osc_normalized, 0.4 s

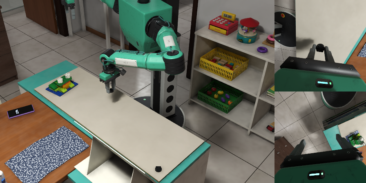R 404 -373 324, -1 0 -100, 0 100 0, 110. L 450 298 133, 0 1 -100, 95 30 0, 31. Base. Camera 1081 1679 1224, -40 -70 -59, -86 51 -1

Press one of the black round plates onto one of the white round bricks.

[0.001, -0.003, -0.001, 0.000, 0.000, 0.000, -1.00, 0.264, -0.624, 0.006, 0.002, 0.003, 0.053, 0.99, 0.000, 0.000, 0.000]
